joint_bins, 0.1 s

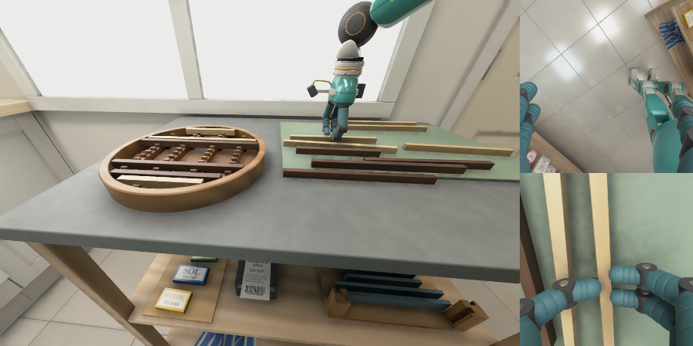R joints 88 104 -108 104 -79 58 -118, 343 -524 23, 0 0 -100, 63 -77 0, 6, tips 0 -13 129, 12 10 130, -12 10 130. L joints 61 101 -18 110 -64 114 -52, 321 403 312, 0 -1 -100, 0 -100 1, 126, tips 0 75 145, 12 -74 147, -12 -74 147. Torso joints 480. Base. Head -46 33. Camera 170 -64 196, 59 -61 -54, -72 -70 0

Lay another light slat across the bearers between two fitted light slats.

131 130 132 129 129 135 129 0 128 128 128 128 128 128 128 128 128 128 128 128 128 128 128 128 255 128 128 128 128 128 128 128 128 128 128 128 128 128 128 128
